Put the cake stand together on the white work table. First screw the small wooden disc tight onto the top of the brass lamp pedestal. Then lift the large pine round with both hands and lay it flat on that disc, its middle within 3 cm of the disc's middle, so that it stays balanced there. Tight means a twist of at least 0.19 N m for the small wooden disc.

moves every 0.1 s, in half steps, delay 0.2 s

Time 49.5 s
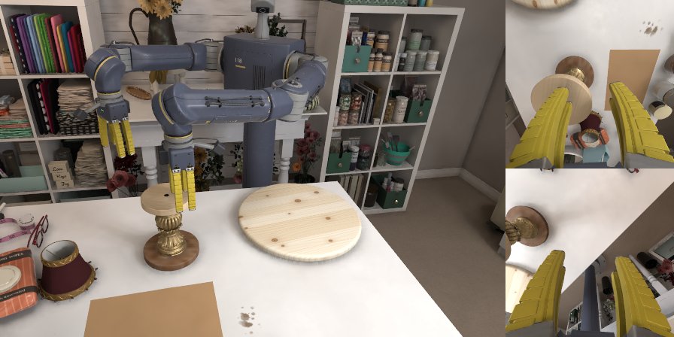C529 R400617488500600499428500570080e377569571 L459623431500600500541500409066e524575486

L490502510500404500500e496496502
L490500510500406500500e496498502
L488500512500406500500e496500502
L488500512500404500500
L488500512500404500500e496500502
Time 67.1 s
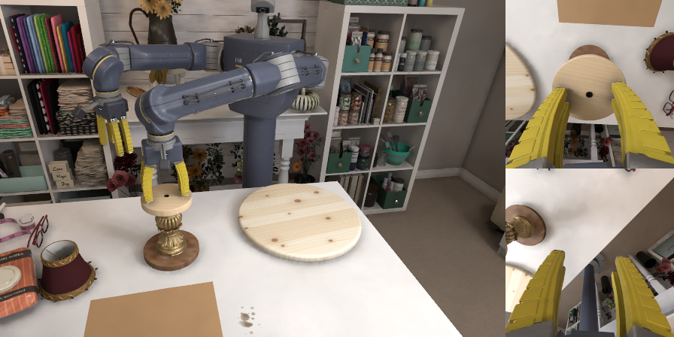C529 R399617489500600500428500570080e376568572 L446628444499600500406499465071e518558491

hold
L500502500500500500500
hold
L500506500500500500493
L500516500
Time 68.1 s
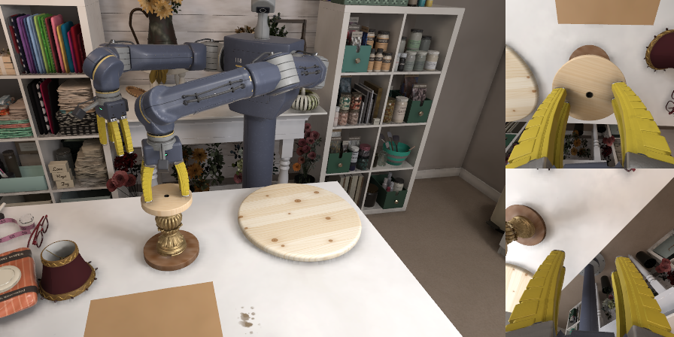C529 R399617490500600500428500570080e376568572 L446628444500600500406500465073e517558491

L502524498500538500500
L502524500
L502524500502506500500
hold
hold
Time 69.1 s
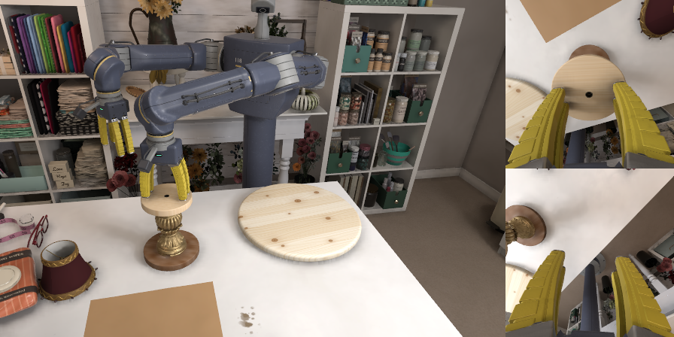C529 R400617490500600500429500571080e376569572 L446628444500600500400500508076e517558491

R561526518500524500500 L560466506500488500500
R561528516500524500500 L582482507500482500500
R540518509500516500500 L564496504502486500500
hold
hold
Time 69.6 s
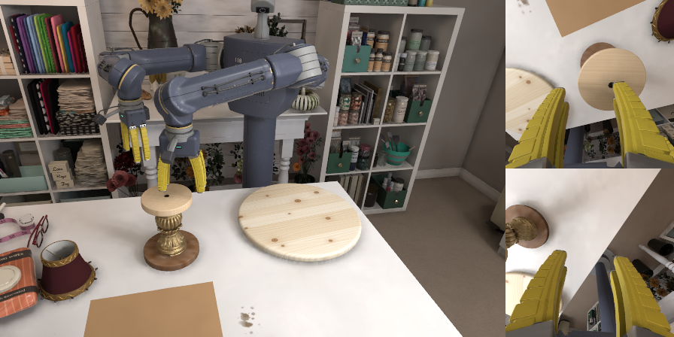C529 R414624493499600500444500583076e377575571 L459622445499600499400499499076e531552488

hold
hold
R508504502500504500500 L516502501500496500500
R518510505500508500500 L538504505500492500500
R536516511500514500500 L572504506500486500500
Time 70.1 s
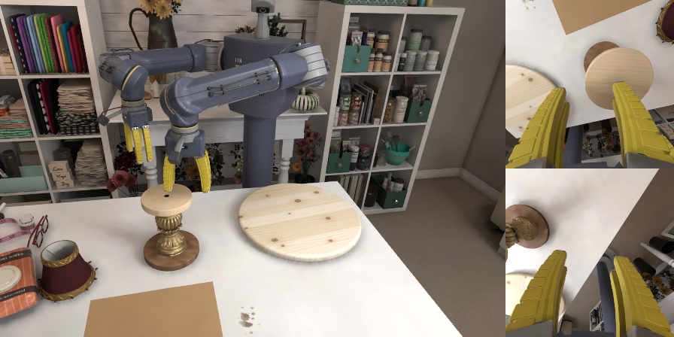C529 R414624493499600500445500584076e377575570 L460622445499600501400499498075e534551487

R546522513500518500500 L594506507500482500500
R554526514500522500500 L608508509500480500500
R556526514500524500500 L612508510500478500500
R557526516500522500500 L612508510502478500500
R555526516500522500500 L612508510502478500500
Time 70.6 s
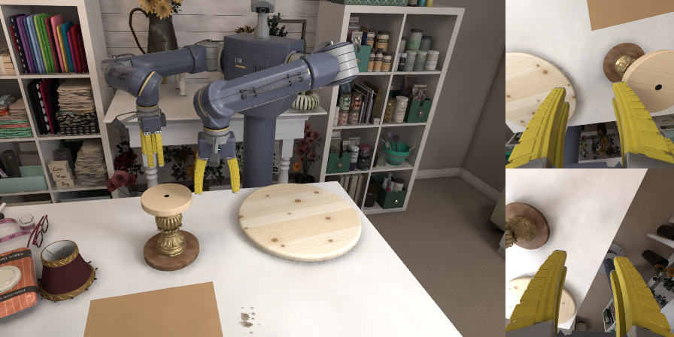C529 R425629496499600499459500591076e379580569 L482624447499600500401499483075e555549485

R554526514500522498500 L612508510502478498500
R556526514500524498500e522540485 L612508510502478498500
R554528514502524500500e523540483 L610508511502478498500
R554526514502522500500 L612510510500478500500
R556526514500522500500 L610508511500478500500
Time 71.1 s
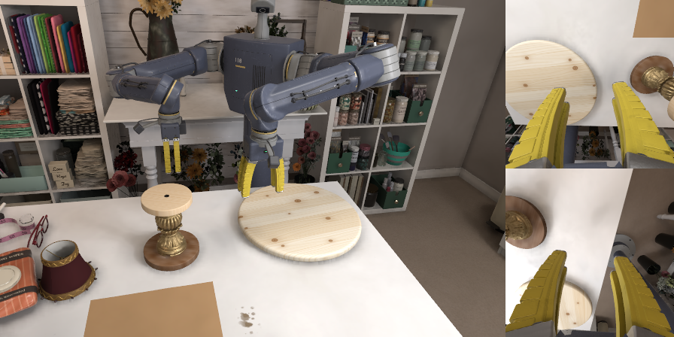C529 R438635500500600499477501597076e383588565 L508626450499600500406499466075e584549488

R557526516500522500500 L612508510500478498500
R555526516500522500500 L612508510502478498500
R555526516500522498500e524518485 L610510511502478498500e591534541
R554526514500522498500 L610508511500478500500
R556526514500522500500e527514483 L612510510500478498500
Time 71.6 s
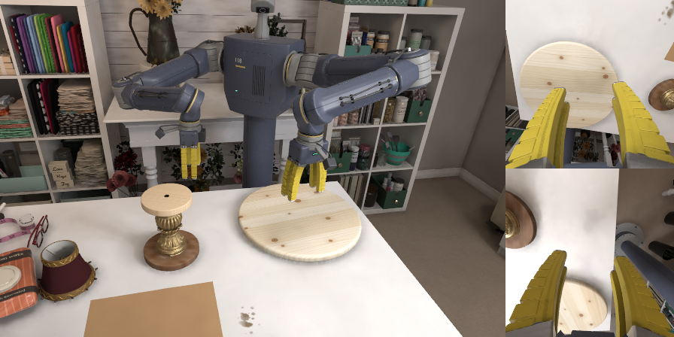C529 R452642504499600500497500600076e390597561 L537628452499600500415499448075e610553497

R557526516500522500500e529512483 L612508508500478498500e580538554
R556526514500524500500 L610508511502478498500e576548554
R554526514500524500500e532522485 L610510511502478500500e572546558
R554526514500522498500e532512485 L608514509500478498500
R555526516500522498500 L594530507500478498500
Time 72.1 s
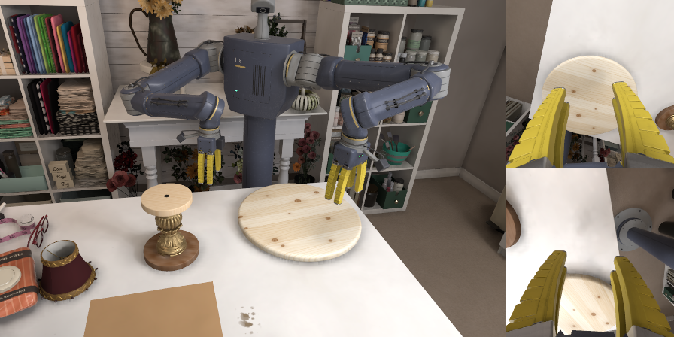C529 R469650508499600500521500598076e397601557 L569630455499600500428500431075e632564510

R554526514500522500500e534514485 L574550508500478498500
R554528514500522500500e536512485 L552578504500478498500
R552528514500520500500e536516487 L536598503500480498500
R550534514500518498500e536522489 L526606503500484500500
R544536513500516498500e532516491 L522600503498486500500
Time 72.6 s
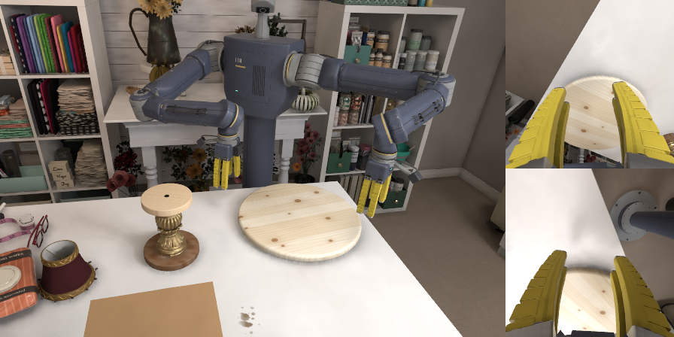C529 R481656512499600500538501593076e406604553 L588641457500600500442500419075e644574522

R534530511500510500500e524510493 L518580503498490500500
R522522505500506500500 L512554500e500516500
R512512502 L506526500500498500500
hold
hold
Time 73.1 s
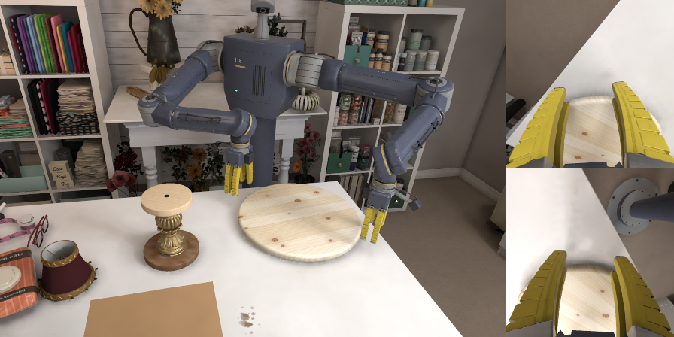C529 R492664515500600500549500587076e414608551 L594664458500600500451500413075e644578522

hold
R498514500 L496514502
R496530500 L494530502
R498544498 L490544502
R502546496e504518504 L488546502
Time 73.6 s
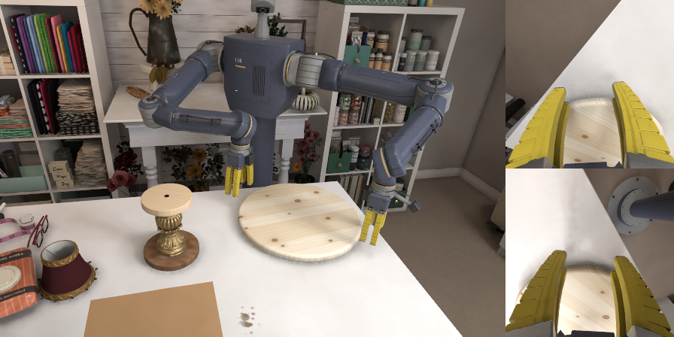C529 R492665514500600500549500587076e414609551 L594665458500600500451500413075e644579522

R510534494e510506498 L484536507
R514520492e516498493 L482520511
R522508489e520496491 L478508513
R522502487 L476502513
R526498487 L474502515
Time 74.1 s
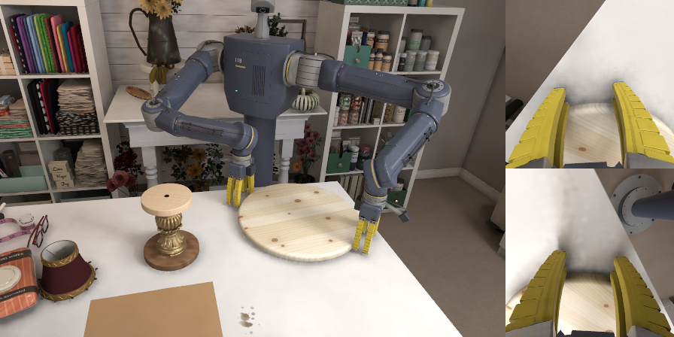C529 R494675513500600500549500587076e416613551 L590675459501600500451501413075e641580518

R530496485498502498497 L471500517500498502500
R529488483498502498508 L469492517
R530476485 L469480517
R530454485 L468458515
R532438487 L468442515
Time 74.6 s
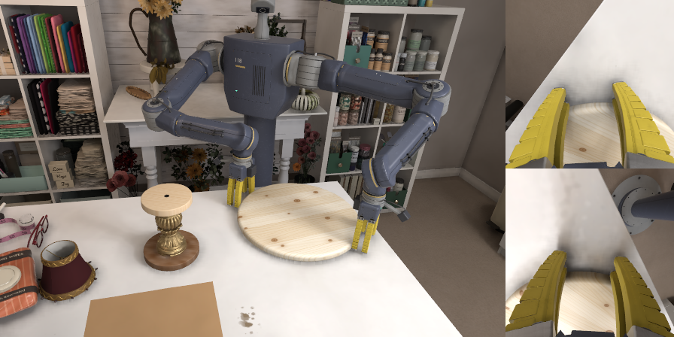C529 R494675513500600501548500588076e417612551 L590675460501600500451500413075e641580518

R530440485 L466446515
R530454487 L466460515
R530470485 L466474515
R532482487498502498500
hold
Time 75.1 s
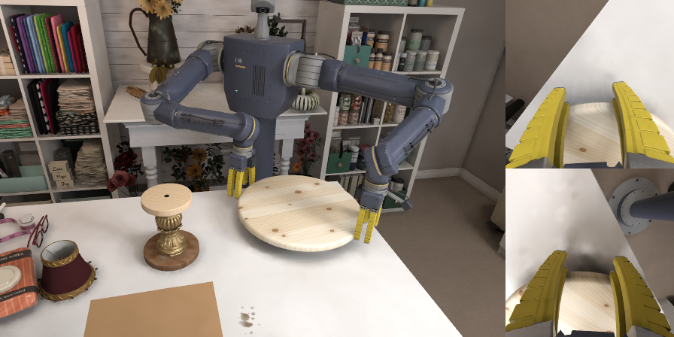C529 R494665513499600501548500588075e416605549 L590665459502600499451500413075e644579521

R530486487
R528484485 L467488517
R526472485 L464476515
R519454483 L462460511
R507430480e504462490 L452436504
R493410476e494448492 L444416498
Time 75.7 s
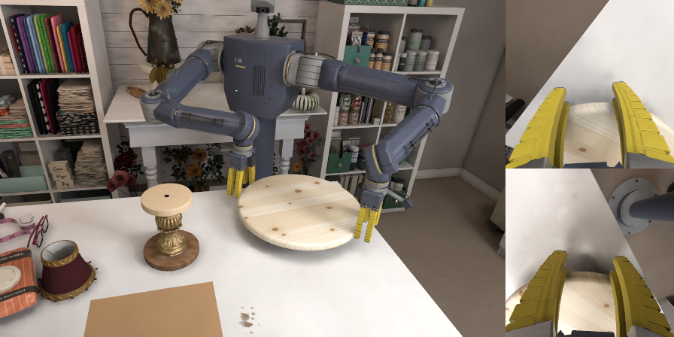C529 R494664513499600501548500588075e416604549 L590664459502600499451500413075e644579521

R477402469 L428404492
R465400465 L418402487
R457402461 L411402483e453454453
R455400461 L409402481e446448452
R455402461 L409402483
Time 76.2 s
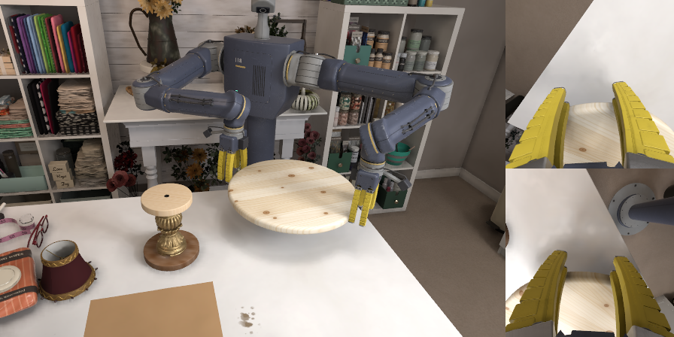C529 R484646508499600501548500588075e409591549 L581645455501600499451500413075e640574517

R453404459 L407406483
R447418458 L403418479
R441436456e482454513 L395436477
R430460452e482474513 L385460472
R424478448 L375478470
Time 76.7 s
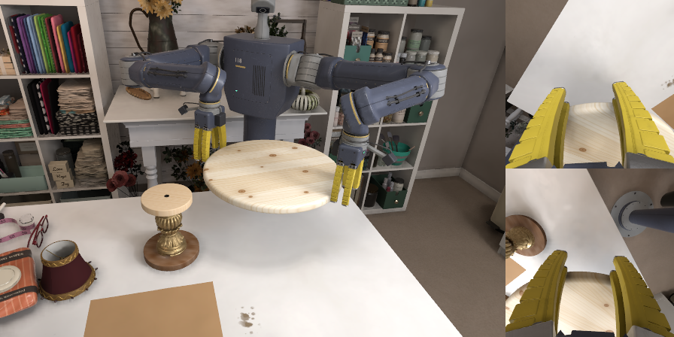C529 R469626501499600501548499588075e400573553 L565626448501600500451500413075e626562506

R420488446 L371486468
R420490446 L369488468
R420488446 L369488468
R422488446 L369490470
R422490446 L369488470
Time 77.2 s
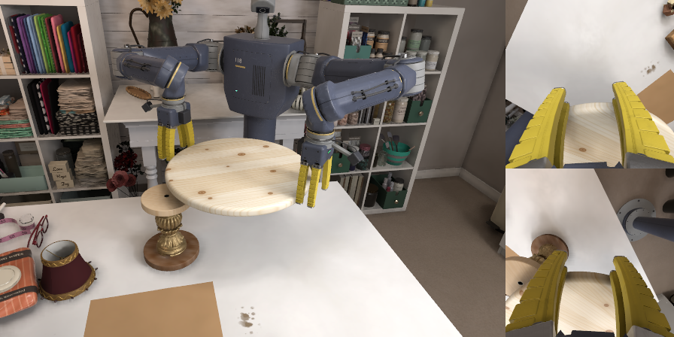C529 R445620490500600501548499588075e392569558 L541620437501600500451501413075e602557492

R424490446 L367488470
R424490446e522496485 L367488470
R428490446e529498479 L369490472
R440498452 L381498480
R457504457 L395504485
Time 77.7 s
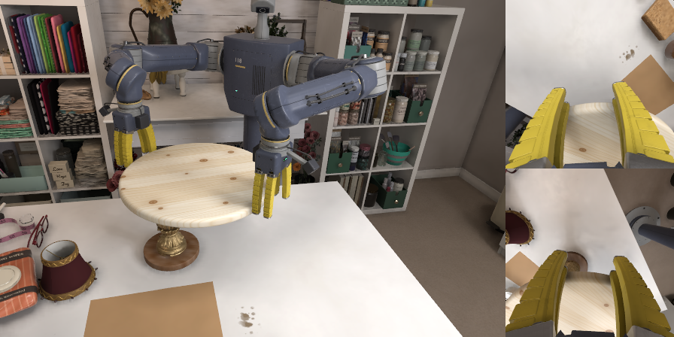C529 R415620477500600501548499588075e391567559 L511620424502600500451501413075e573557484

R481512469 L420514495
R501516478 L438516504
R518518485 L454516511
R528514487 L464510515
R532506489 L469504517
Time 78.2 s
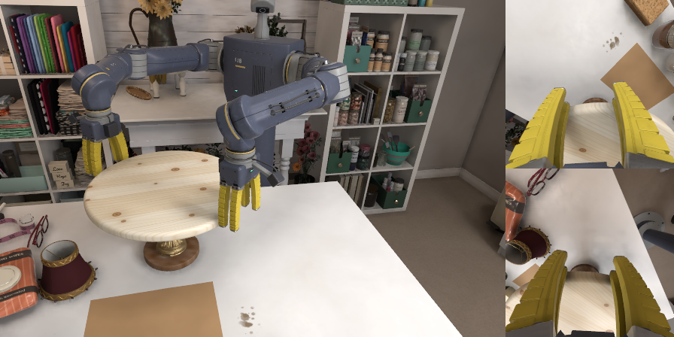C529 R399623470499600501548500588075e396569556 L495624417502600500451500413075e551562482

R534500491 L471502517
hold
hold
R526500493500502498510 L478502513500500502507
R516500499500502498507 L486502508
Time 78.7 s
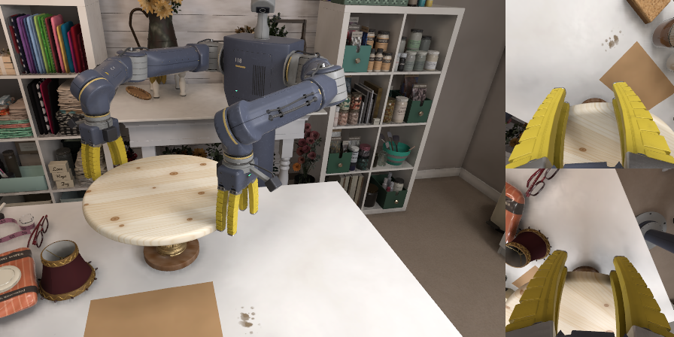C529 R398627470499600500548500588075e396571556 L494626417501600499451500413075e550563482

R502498506 L500500502
R486494514500502500534 L516496493500498500534
R469484519 L533486481
R457474523 L541474475500500500500
R461462523 L539460477
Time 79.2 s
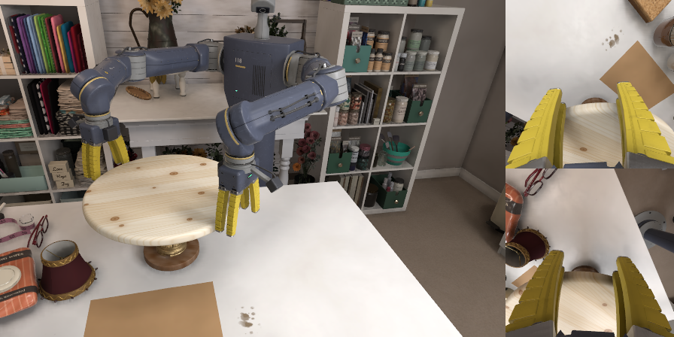C529 R397626471500600500548500588083e394570557 L495626416500600500451500413091e550563482

R461452521 L537452479
R465444519 L535444481
R467440519 L533442481
R474450515 L526448485
R482464511 L518462489
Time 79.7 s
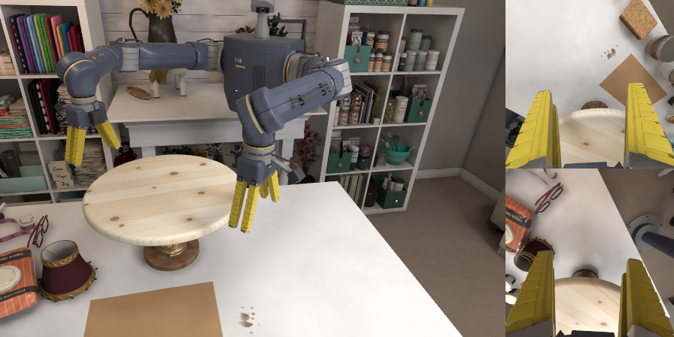C529 R388618476500600500549501587108e387564563 L504618411500600500451500413110e552558483

R490482506 L510482494
R496494502
hold
L500500500
hold
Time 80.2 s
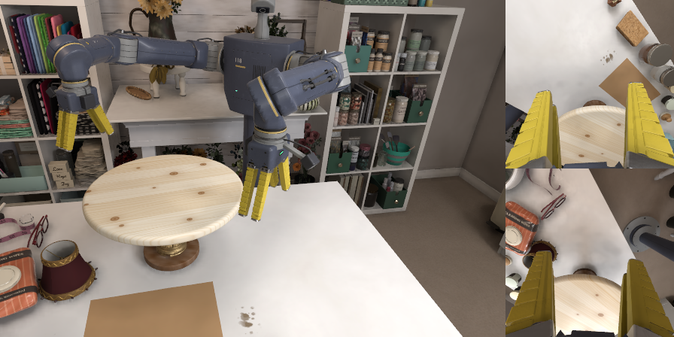C529 R383608479500600500549500587110e386558565 L509608408500600500451500413110e550555484

hold
R500500500
hold
hold
hold
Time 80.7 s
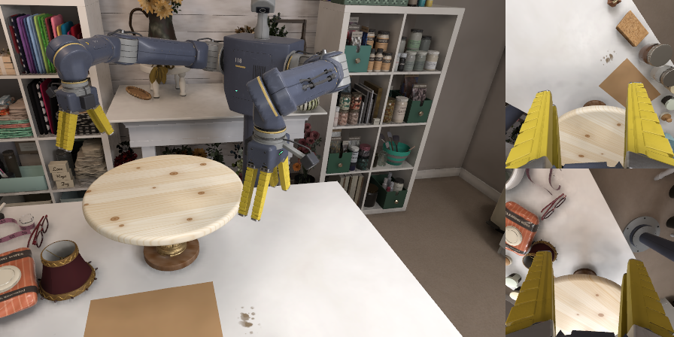C529 R383608479500600500549500587110e386558565 L509608408500600500451500413110e550555484

hold
hold
hold
hold
hold
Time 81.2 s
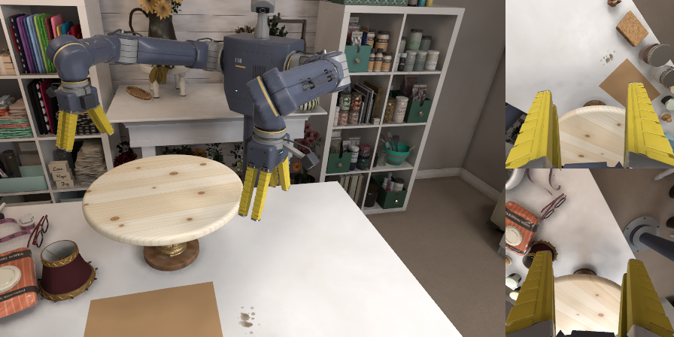C529 R383608479500600500549500587110e386558565 L509608408500600500451500413110e550555484

done
